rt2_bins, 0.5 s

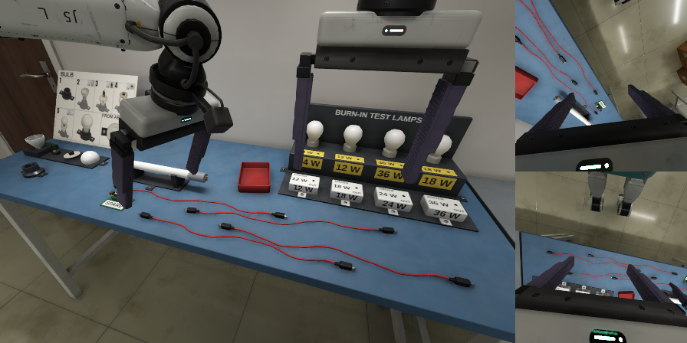R 440 -43 293, 0 0 -100, 0 100 0, 128. L 451 263 209, 7 39 -92, -93 36 9, 128. Base. Camera 158 20 453, 81 19 -55, 22 -97 0

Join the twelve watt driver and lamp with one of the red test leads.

0 128 128 128 128 128 128 0 128 128 128 128 128 128 0 175 132 159
